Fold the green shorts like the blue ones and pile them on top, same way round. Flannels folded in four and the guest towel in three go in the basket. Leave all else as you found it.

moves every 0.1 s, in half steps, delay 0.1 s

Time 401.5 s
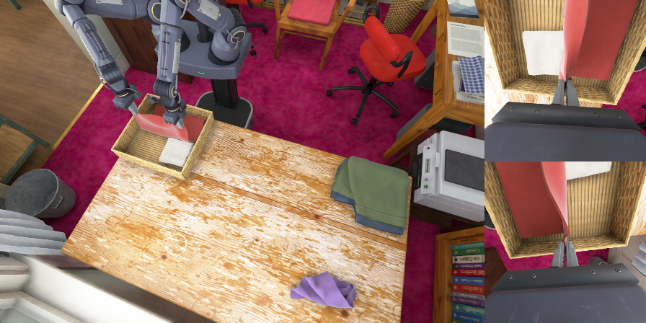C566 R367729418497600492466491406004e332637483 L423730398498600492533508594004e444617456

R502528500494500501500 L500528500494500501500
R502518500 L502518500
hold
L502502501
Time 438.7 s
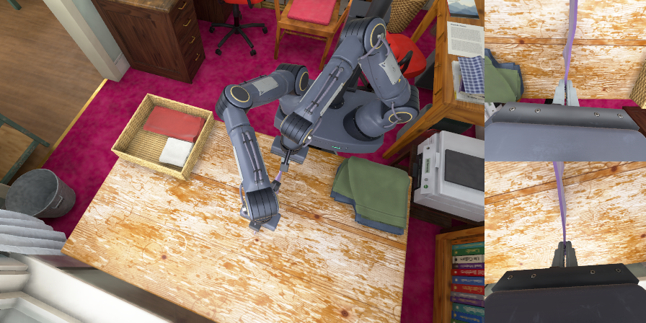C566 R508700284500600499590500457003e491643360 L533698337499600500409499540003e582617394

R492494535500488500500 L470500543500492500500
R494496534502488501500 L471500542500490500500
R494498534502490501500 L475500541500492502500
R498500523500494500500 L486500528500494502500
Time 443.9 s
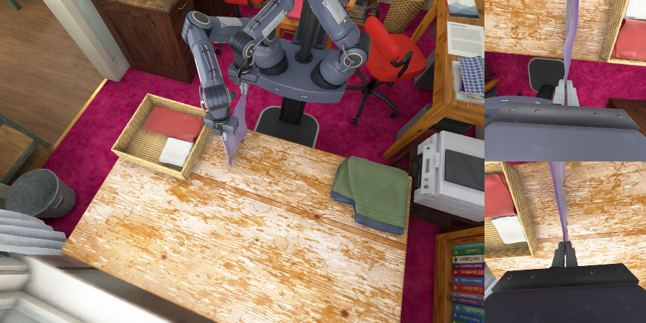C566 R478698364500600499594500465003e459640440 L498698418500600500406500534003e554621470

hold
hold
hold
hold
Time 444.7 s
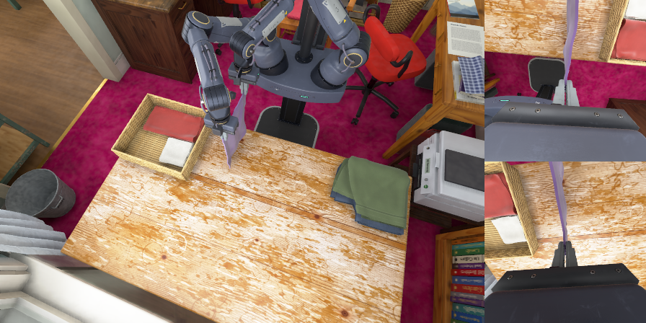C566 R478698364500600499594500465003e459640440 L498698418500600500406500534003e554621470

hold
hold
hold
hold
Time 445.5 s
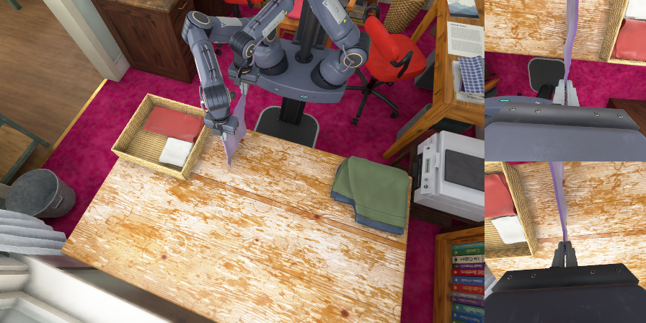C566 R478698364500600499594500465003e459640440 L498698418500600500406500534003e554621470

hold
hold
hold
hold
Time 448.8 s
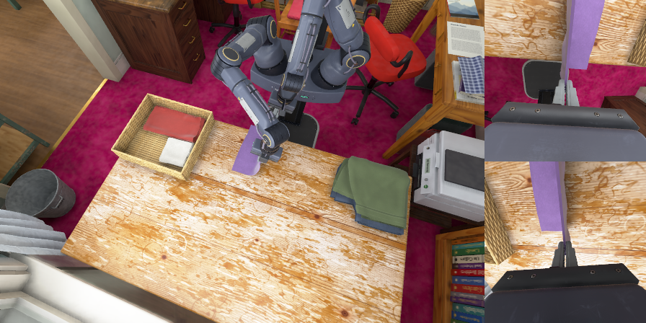C566 R514728352483598506593519468003e483655413 L532728407482598506407481532003e562611452

R527528493 L527528493
R525526494499500496500 L525528494497500497500e487510489
R523526494499500494500 L523526494497500495500
R519522495496500491500 L521524495496500491500
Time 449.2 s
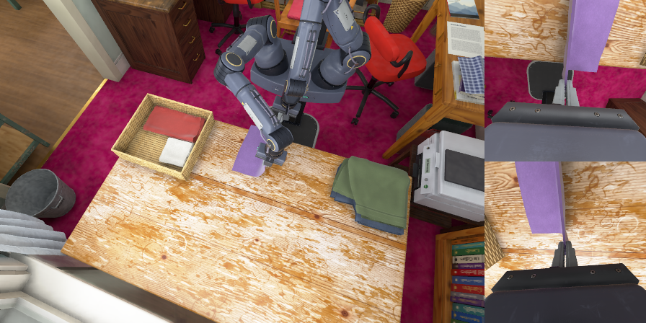C566 R519733350486599505594515468003e485658411 L538733406486599505406485532003e559613449

R519522495495500487500 L519522495497500486500
R519522495494500485500 L517520496497500486500
R517520496494500485500 L517520496494500485500
R516516496494500485500 L517520496494500485500
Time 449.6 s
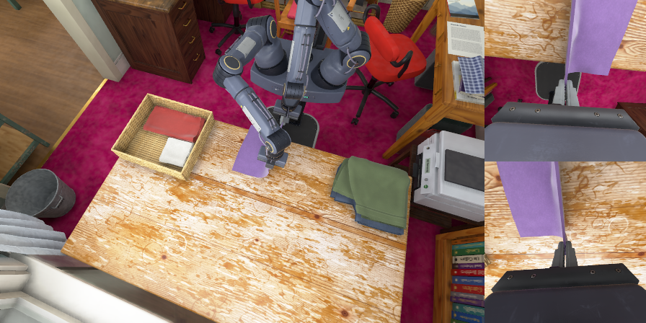C566 R523738349495600502594505467003e484661411 L542738404495600502405494532003e554617450

R516516496494498485500 L516518498494500483500
R512516497494498485500 L512514497494500485500
R508510498 L508510500
hold
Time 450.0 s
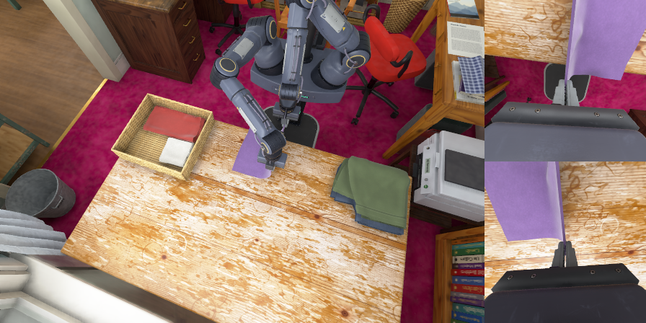C566 R525741348506600498595494468003e480664412 L544741403506600498405506532003e549623455

hold
hold
L502502501500500498500
hold
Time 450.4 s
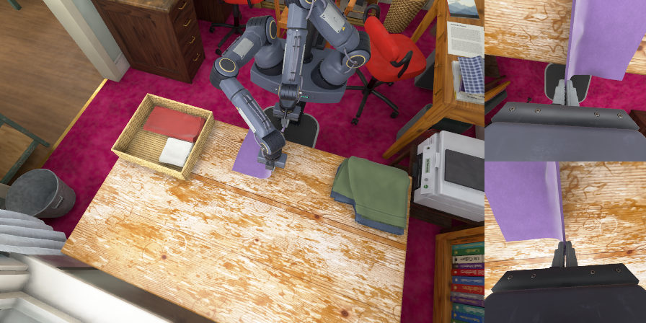C566 R526741348506600498595494468003e480664412 L544741403506600498405506532003e548623455

hold
hold
Le506492492
Le514484480
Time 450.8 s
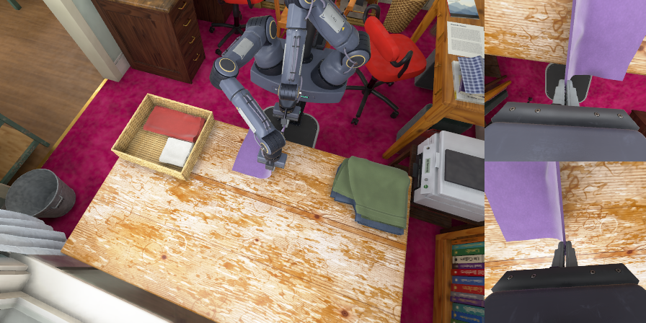C566 R525741348506600498595494468003e480664412 L545741403507600498406507532003e548624455

R500502502500500498500 Le515482478
R497504503498500492500 L497504503499500494500
R493506504495500487500 L491506504497500488500
R489506505494502485500 L487506507494500485500
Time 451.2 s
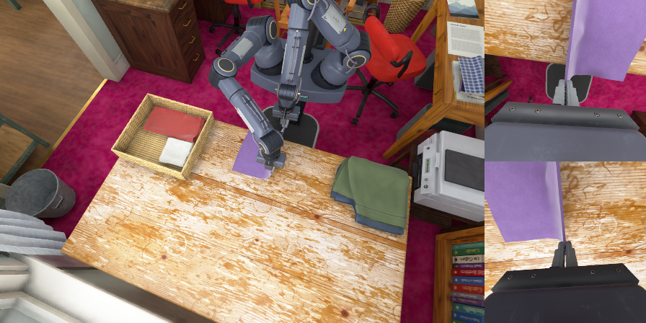C566 R525741348509600497594491468003e479665413 L544741403509600497406509532003e550622452

R487506505494502485500e462520520 L487508507494500485500
R485508506494500485500e460522522 L487508505494500485500
R483510506494500485500 L485510506494500485500
R483510506494500485500 L482510509494500485500
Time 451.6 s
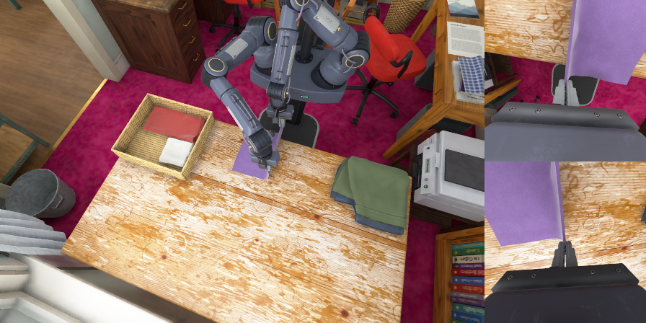C566 R522743349520598493593479468003e471668417 L541743405520598493407521531003e544629461

R482510509494500485500 L482510509494500485500
R480510509494500485500 L480510509495500487500
R476510510495500487500 L476512510497500486500
R474512511497500486500 L474514511497500486500
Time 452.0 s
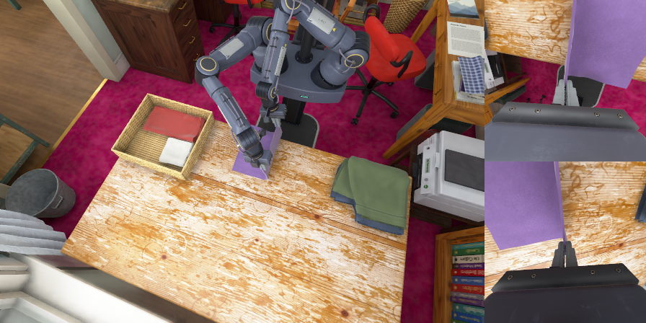C566 R516745351531594489589467469003e461673424 L535745407532594490411533530003e539640468

R472514511497500486500 L474514511495500487500
R470514512495500487500 L470514514495500487500
R470514512495500487500 L470514514497502488500
R472514511495500489500 L472516511498500490500
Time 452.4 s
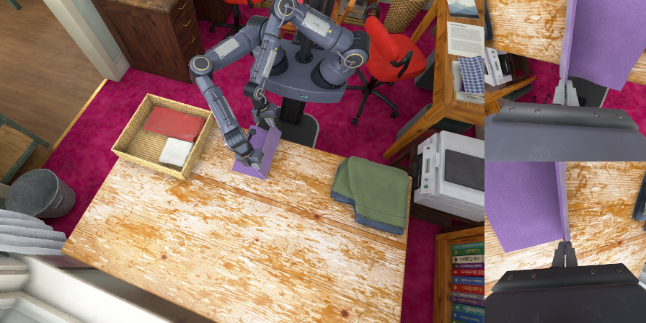C566 R510747353539591486586459470003e456676429 L529747409540591487414542529003e537646471

R474516511496500491500 L474516511498500490500e489526497
R472518513 L472518511e493512487
R470518512499500496500 L470518514497500497500e493506479
R472518511499500496500 L472518513497500497500e493508481
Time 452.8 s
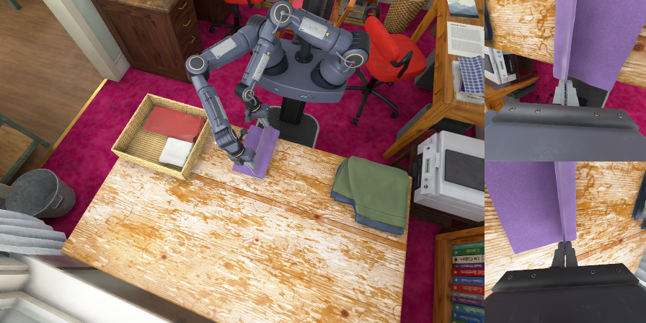C566 R504751355544588484584453472003e451681434 L523750411545588485417547529003e534652470

R472518511499500496500 L472518511499500496500e492514484
R474518511499500496500 L474520511499500496500e491516480
R476518510499500496500 L478518510e492510477
R480518509 L478518510500500498500e495508479
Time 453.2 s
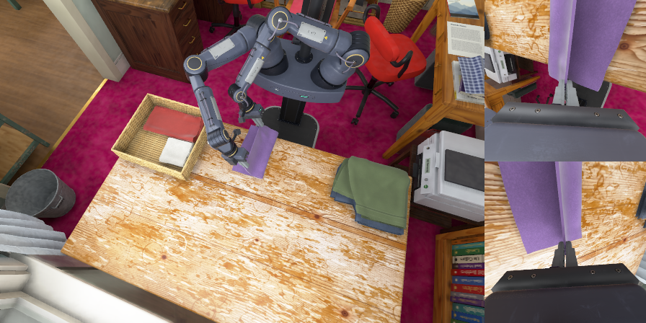C566 R497755357547587484582450472003e448685439 L516755413547587484418550528003e532655465

R480516509 L480516509e495508481
R482516509 L482518509e494514485
R484516508 L484518508e494512485
R483516506 L485518508
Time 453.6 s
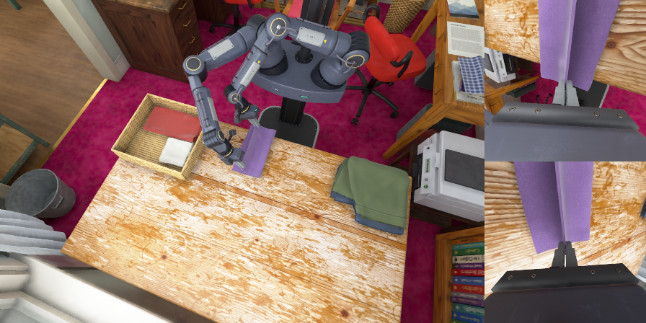C566 R493757359547587484582450472003e447687441 L512758414548586484418551528003e531657463

R485516506 L485516508
R487516505 L487516507
R491514504 L489514505
R495510503
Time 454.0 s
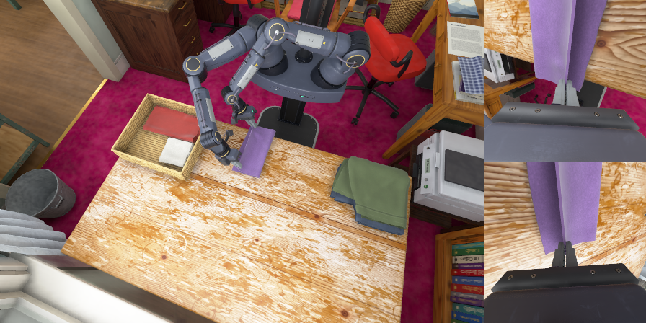C566 R489761360547587484582450472003e446689442 L509761416548586484418551528003e530661461

L500504502
hold
hold
R502500501500500498517 L502500501500500500517
hold
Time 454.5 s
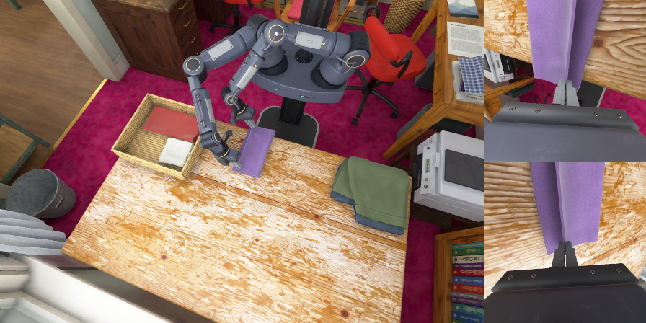C566 R489762360547587484582450472003e446689443 L508761416548586484418550528003e530662461

hold
R502500500
hold
hold
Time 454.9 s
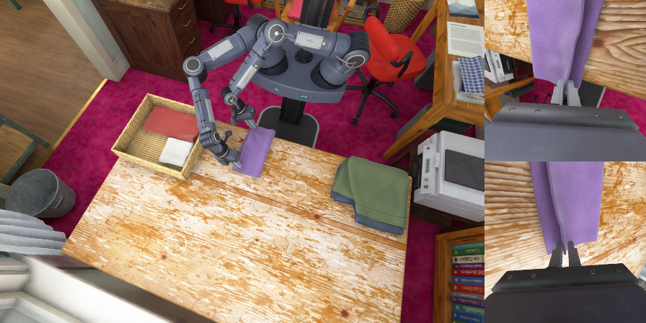C566 R489761360548586484582449472018e446690443 L508761416548586484418550528015e530662461

L502502500
hold
R502500501
R500496502 L499496502
R497490503 L497492503
R495486503 L495488503
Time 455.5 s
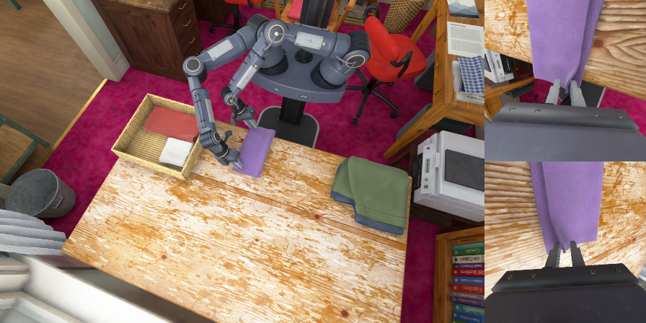C566 R489761360548586484582449472020e446689443 L508761416548586484418550528020e530662461

R494486501499500502500 L495486503499500502500
R493484504e495492505 L491482504
R489480505501500504500e494488510 L489480505501500504500
R489476505 L489478505
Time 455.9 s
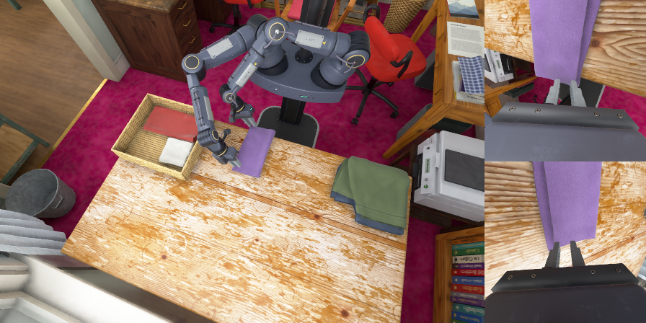C566 R487758361547587483582450472020e445687444 L506758416547587484418550528020e530660461

R491472504501500506500 L491474506501500506500
R495470505504500509500 L493470506502500510500
R497468503506500515500 L497468503506500515500
R499466502506500517500 L498466500507500519500
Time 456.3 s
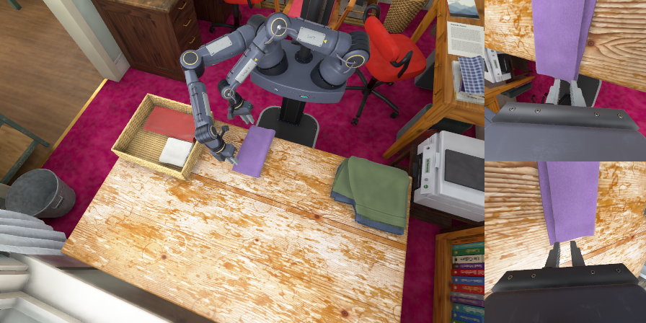C566 R484752361543589485584454471020e444682445 L504752417543589485416546528020e532655462

R499464502506500517500 L499464502506500517500
R500474502503500514500 L499476504503500512500
L502492501
hold
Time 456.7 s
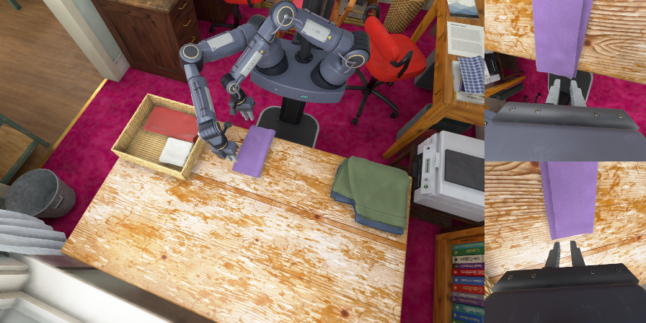C566 R484745362533594488589465470020e446673442 L503745418533594488411535530020e535645461

hold
hold
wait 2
L502502500
hold
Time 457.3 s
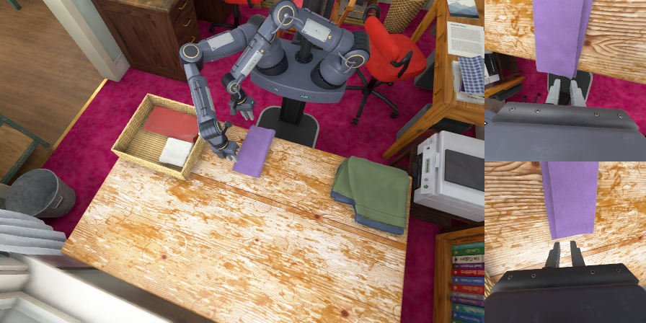C566 R484745362533594488589465470020e446673442 L503745417533594488411535530020e535644461

hold
hold
B497498500
B489491501
L503500503 B479482502
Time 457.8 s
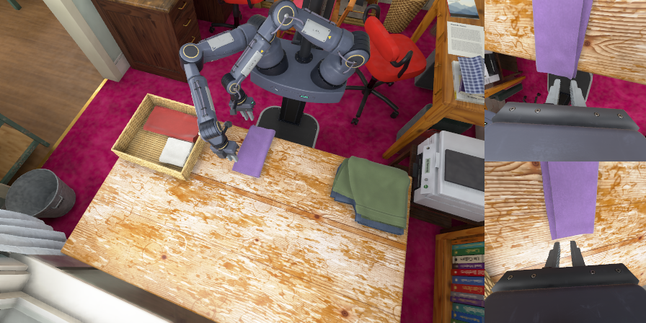C566 R484745362533594488589465470020e446673443 L503745417533594489411534530020e535645462

L501500506500500500500 B468474503
B459467503
B454463504
B452462504
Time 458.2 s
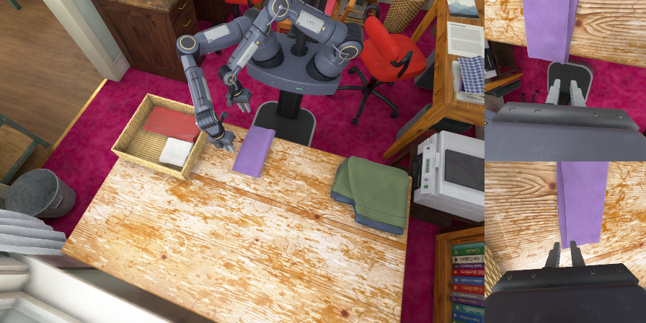C566 R479745377533594489589465470020e440673457 L498745432533594489411534529020e530644477

R502502500 L502502500 B454463504
B457465504
B465471503
B473478502
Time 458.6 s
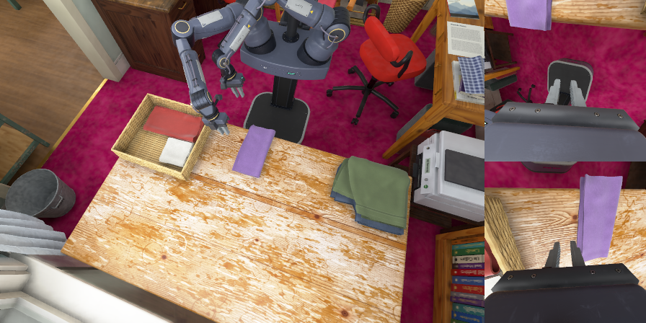C566 R472745400533594489589465471020e433673479 L490745456533594489411535528020e522644499

B485488501
hold
hold
hold
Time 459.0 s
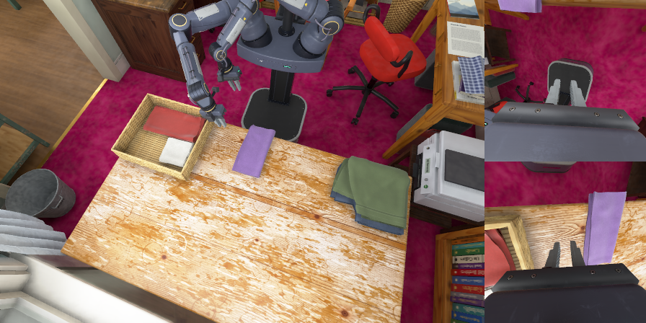C566 R470745408533594489589465472020e430673487 L488745464533594489410535528020e519644508

hold
hold
hold
hold
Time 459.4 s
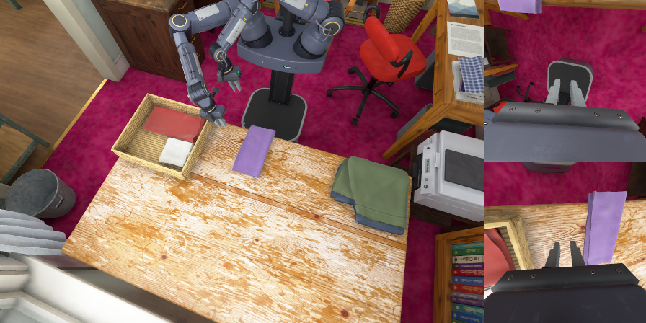C566 R470745408533594489589465472020e430673487 L487745464533594490410534528020e519644508

R506500507495506497503 L530500478496508499503
R510500514493514496506 L555500457491516498505
R513500519490518494500 L567500446491518496500
R515500517490518494508 L565500447491518496508
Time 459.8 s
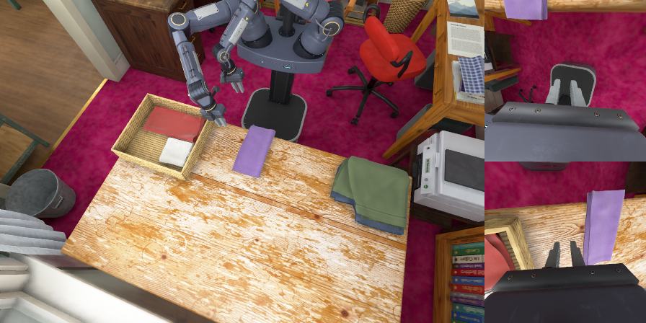C566 R471745410534593484587462467025e427672492 L495745458533593484413537533022e521641508

R513502517490516494500 L560500450489518497500
R515500517488516493503 L560500452489518497500
R515500519488516493500 L559500454489518497500
R517502516490516494500 L555500455491518496505
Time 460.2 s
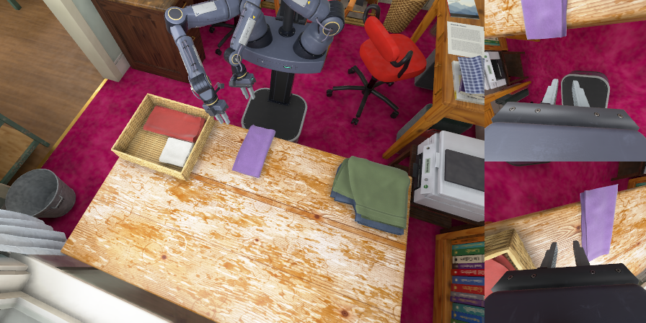C566 R473745413536590474581456461031e424671498 L506745448533591474418541540028e522638508

R518502516490516494500 L551502458491518496500e503496505
R518502516490518494505 L551502458489518497503
R518502516490518494500 L548502463489518497500
R518502514490514494500 L541500467491518496500
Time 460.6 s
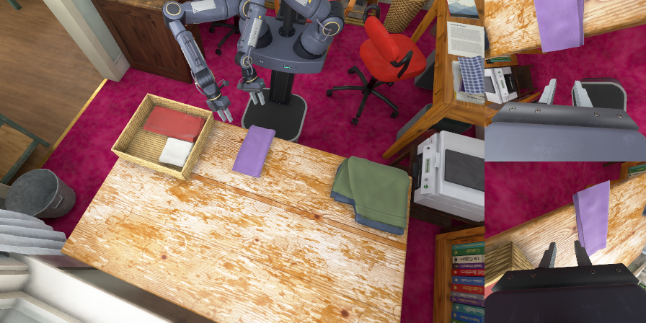C566 R476745416536586463573450454036e422669503 L517745439531588464425546548036e523637508

R513502509495508495500 L528502479493512498500e507484480
R505500505498504499500 L511502493e513472462
R502500501 Le517468452
Le520470450
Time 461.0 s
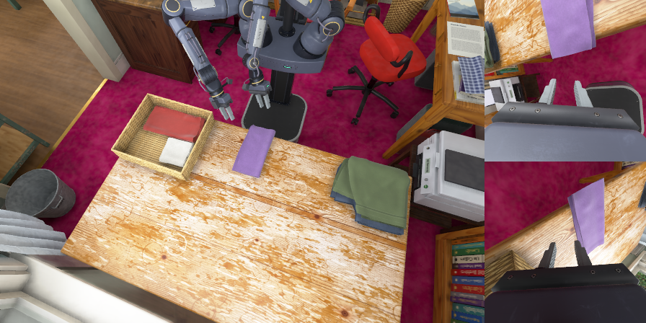C566 R478745418535583456568445452036e421667505 L523745434529585457430550552036e524634504

Le522472447
Le521474445
Le525476442
R502502501 Le526478438
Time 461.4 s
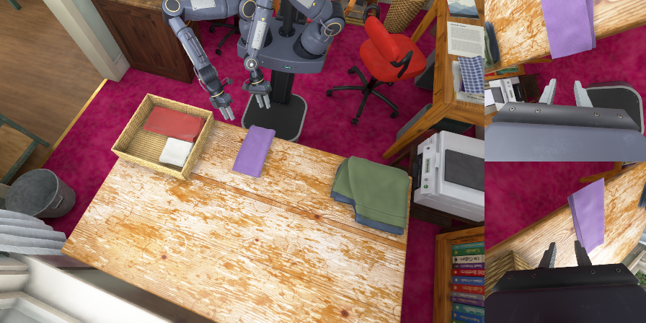C566 R478745418535583456568445452036e421667506 L523745434529585457430550552036e528629494

Le529482435
Le530486431
Le533490428
Le535494425
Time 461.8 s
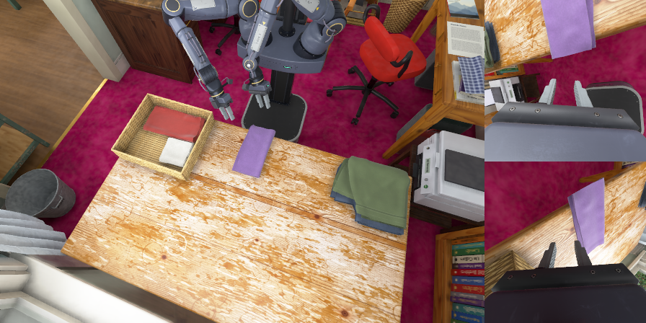C566 R478745418535583456568445452036e421667506 L522745434529585457430550552036e535625476

Le537502425
Re503486495 Le529504443
Re513458486
Re521438478
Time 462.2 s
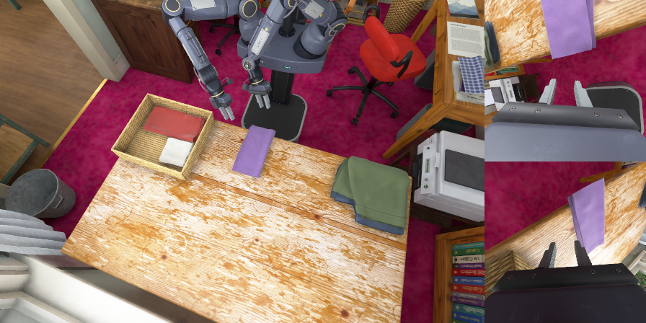C566 R478746418535583456568445452036e422666505 L522745434529585457430550552036e540626466

Re527436475
R502500501e529442474
Re526454479
R505502505500502498500e524458482 L509502496498504499500
